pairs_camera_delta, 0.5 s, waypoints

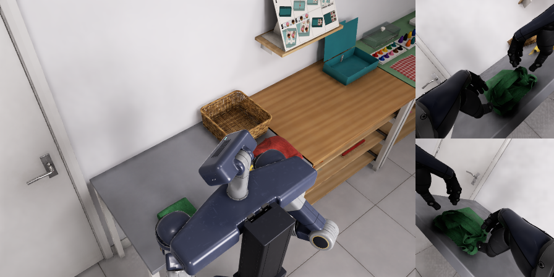R -10 364 1754, -52 43 74, -71 -70 -10, 30, tips 15 24 124, 21 70 125, 4 69 125, -12 70 121, -27 72 109. L -122 429 1691, -9 15 99, 26 96 -12, 30, tips 15 -24 124, 21 -69 125, 4 -70 125, -12 -70 122, -28 -72 109. Base. Camera 2389, 0 -69 -73

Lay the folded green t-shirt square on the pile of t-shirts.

R: position x=-19 y=-15 z=-13 rotation rx=-5.9 ry=+9.4 rz=-5.0 grip=+1 thumb thumb_x=+0 thumb_y=-1 thumb_z=+0 index index_x=+0 index_y=+0 index_z=+0 middle middle_x=+0 middle_y=+1 middle_z=+0 ring ring_x=+0 ring_y=+0 ring_z=+0 little little_x=-1 little_y=-1 little_z=+1 | L: position x=-29 y=-23 z=-16 rotation rx=-7.3 ry=+4.5 rz=-0.1 grip=+1 thumb thumb_x=+0 thumb_y=+1 thumb_z=+0 index index_x=+0 index_y=+1 index_z=+0 middle middle_x=+0 middle_y=+0 middle_z=+0 ring ring_x=+0 ring_y=+0 ring_z=+0 little little_x=+0 little_y=+0 little_z=+0 | base forward=+0 left=+0 turn_left=+0.0
